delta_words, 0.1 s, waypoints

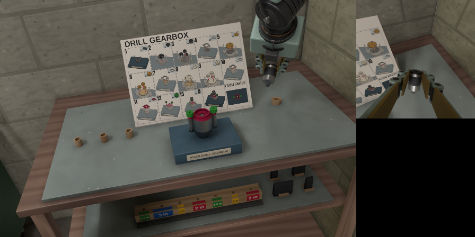R 249 459 913, 14 77 62, 93 11 -34, 37. Camera 637, -6 56 82, 99 11 0

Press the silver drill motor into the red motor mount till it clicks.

R left 7 up 3 near 5 tipaway 2 ccw 3 tipright 1 close 10
